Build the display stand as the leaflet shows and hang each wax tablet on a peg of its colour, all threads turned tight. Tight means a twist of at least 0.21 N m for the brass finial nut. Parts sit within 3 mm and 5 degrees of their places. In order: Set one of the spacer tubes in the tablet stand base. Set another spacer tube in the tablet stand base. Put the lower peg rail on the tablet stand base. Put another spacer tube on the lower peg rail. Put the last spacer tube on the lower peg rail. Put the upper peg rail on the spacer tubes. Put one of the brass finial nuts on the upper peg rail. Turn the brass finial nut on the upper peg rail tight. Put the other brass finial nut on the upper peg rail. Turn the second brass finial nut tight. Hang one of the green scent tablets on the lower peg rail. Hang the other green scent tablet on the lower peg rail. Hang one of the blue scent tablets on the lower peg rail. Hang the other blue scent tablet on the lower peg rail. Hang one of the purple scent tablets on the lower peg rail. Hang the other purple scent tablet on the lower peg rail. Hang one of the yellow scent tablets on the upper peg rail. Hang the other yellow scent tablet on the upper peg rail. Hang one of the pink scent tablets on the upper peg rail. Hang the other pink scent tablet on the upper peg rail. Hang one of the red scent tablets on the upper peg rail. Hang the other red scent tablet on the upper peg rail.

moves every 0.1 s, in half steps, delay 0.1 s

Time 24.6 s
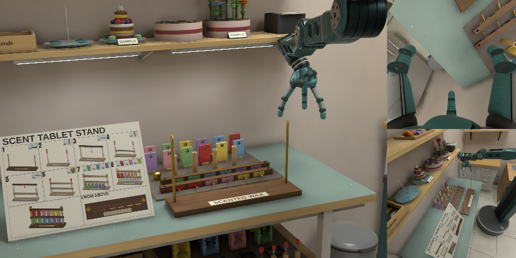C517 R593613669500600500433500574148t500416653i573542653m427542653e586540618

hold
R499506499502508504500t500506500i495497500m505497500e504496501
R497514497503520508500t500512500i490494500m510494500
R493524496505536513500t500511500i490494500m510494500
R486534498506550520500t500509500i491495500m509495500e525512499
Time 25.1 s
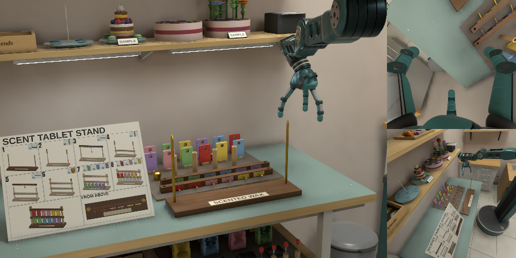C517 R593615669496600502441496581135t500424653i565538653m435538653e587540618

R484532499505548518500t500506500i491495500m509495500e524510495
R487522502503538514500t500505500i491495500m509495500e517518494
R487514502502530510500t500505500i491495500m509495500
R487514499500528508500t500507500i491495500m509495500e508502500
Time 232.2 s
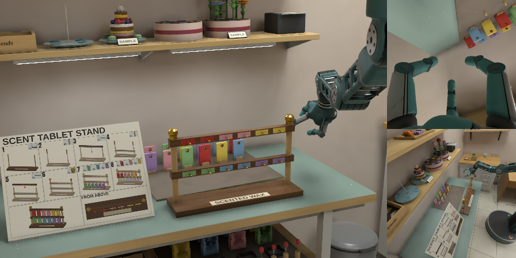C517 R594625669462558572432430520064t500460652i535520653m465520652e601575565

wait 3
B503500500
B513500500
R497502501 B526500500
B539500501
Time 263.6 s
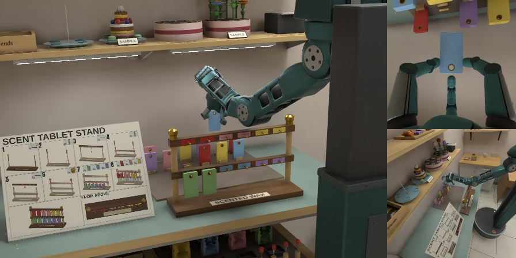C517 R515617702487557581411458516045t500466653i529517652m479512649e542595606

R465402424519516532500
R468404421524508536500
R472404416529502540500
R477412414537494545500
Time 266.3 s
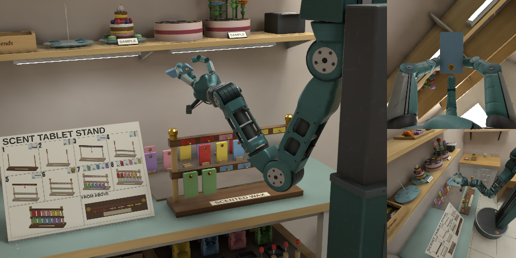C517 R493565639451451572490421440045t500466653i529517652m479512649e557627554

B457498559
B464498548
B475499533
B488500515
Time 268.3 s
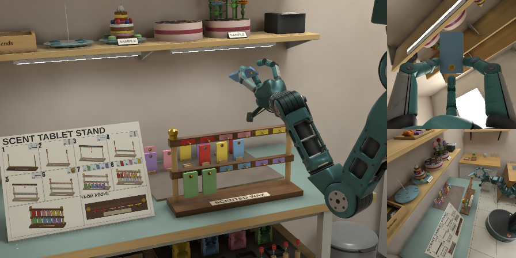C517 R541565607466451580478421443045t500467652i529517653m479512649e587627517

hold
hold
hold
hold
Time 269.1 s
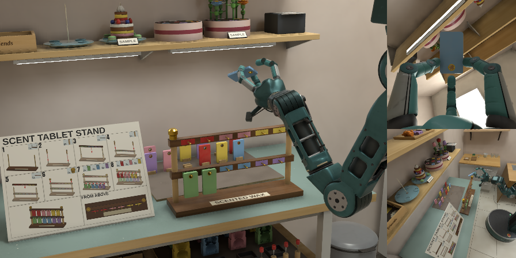C517 R541563607466451580479421443045t500467652i529517653m479512649e587626517

R500452500e497456503
R500448500e495454505
R500454500e498458502
R500460498e500460500
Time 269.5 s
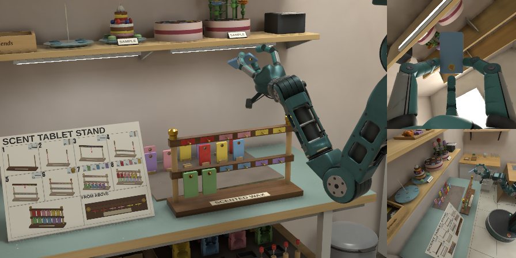C517 R541555607466451580479421442045t500467652i529517653m479512649e586617518

R500462498e502462498
R500460500e500460500
R500460500e500460500
R500462500e502462498
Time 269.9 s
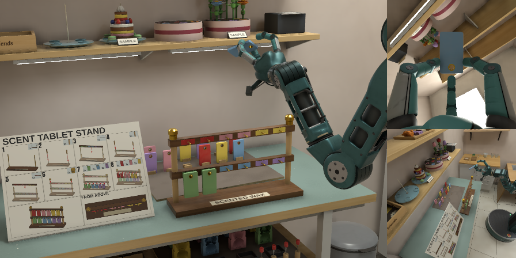C517 R541544607466451580479421442045t500467652i529517653m479512649e586608518

R502460500e500460500
R502464500e502462498
R500476500e508466491
hold
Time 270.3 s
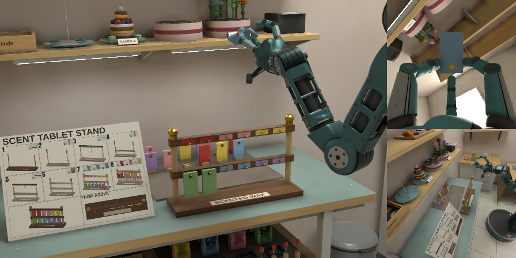C517 R541536607466451580479421443045t500467652i529517653m479512649e586599518

hold
hold
hold
hold
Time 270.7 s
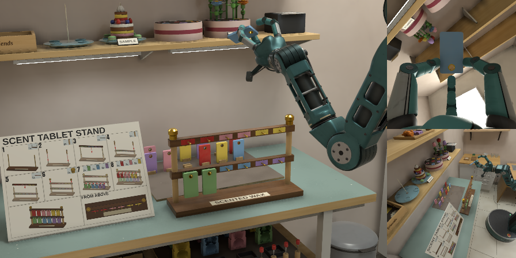C517 R541535607466451580478421443045t500467652i529517653m479512649e587597517

R499520494495500495500
R497546487488502489500
R494580480481502484500
R491606474476502476500
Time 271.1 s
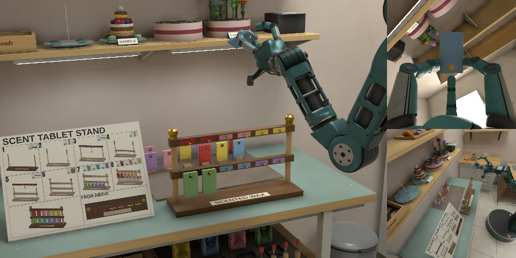C517 R541540606464456582475420446045t500467652i529517653m479512649e588598515

R492620472473504472500
R490624471471504471500
R490624471471502471500
R489624473472502469500
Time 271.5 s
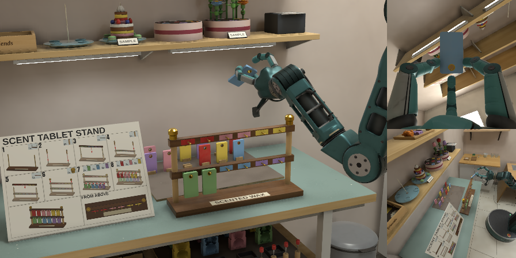C517 R539566600460480589458417463045t500467652i529517653m479512649e594601506

R489624477472502469500
R486626481474502468500
R481626486476500468500
R476626489476500468500
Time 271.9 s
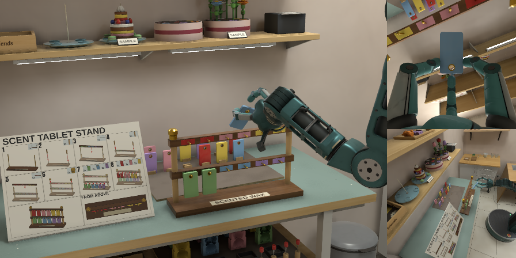C517 R536594595460508591439424480045t500467652i529517653m479512649e597602502

R472624498478500469500
R468622505479500467500
R465616519481498467500
R463604531482498468500
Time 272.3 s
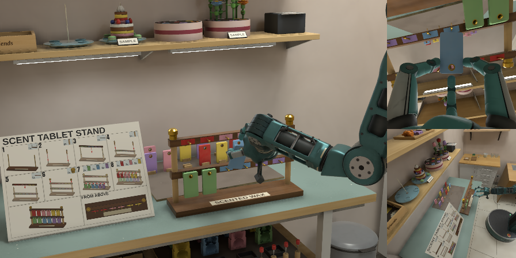C517 R530623594465532588421439491045t500467652i529517653m479512649e591600505

R470574536484498472500
R478542534488498479500
R489518520
R499504506497500497500
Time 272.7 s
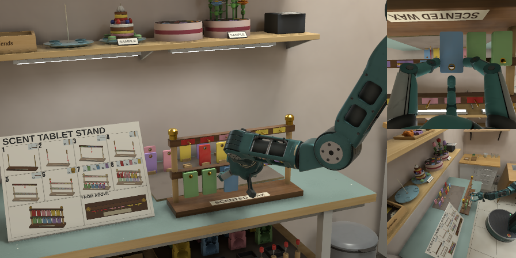C517 R523640601472547584411455496045t500467652i529517653m479512649e577594515

R502500498
R500498498
hold
hold
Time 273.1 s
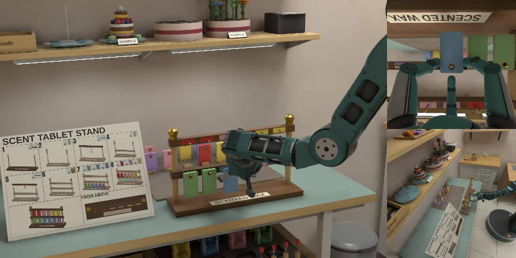C517 R523640602473549583410456496045t500467652i529517653m479512649e576594516

hold
hold
R500500498
hold
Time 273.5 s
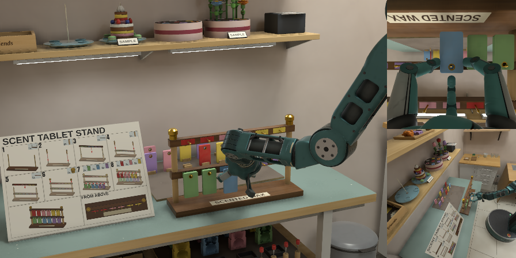C517 R523640602473549583410456496045t500467652i529517653m479512649e576594516

hold
hold
R498500508
R497502516
R495502521
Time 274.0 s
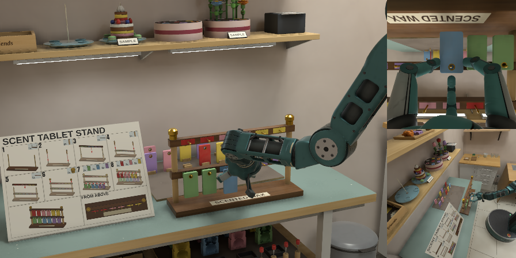C517 R523641602473549583410456496045t500467652i529517653m479512649e576593516

R493502525
R493500523
R497502516
R498502508
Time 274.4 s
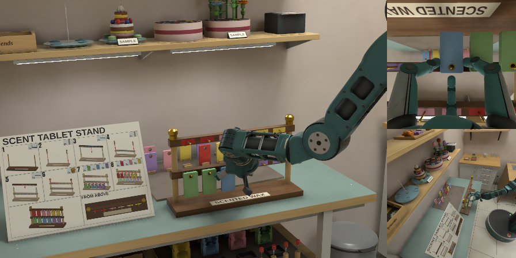C517 R522641607473549583410456496045t500467652i529517653m479512649e573591520

hold
hold
hold
hold
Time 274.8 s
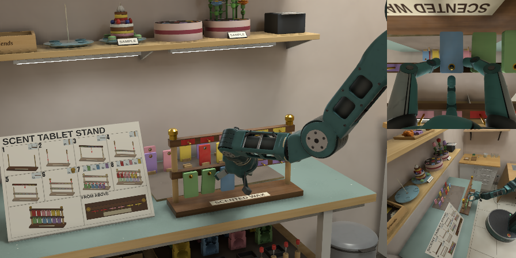C517 R521641608473549583410456496045t500467652i529517653m479512649e572590521

Rt500506498i492496497
Rt500502499i497498499
Rt500499500i501500500
Rt500499500i501501500m499501500
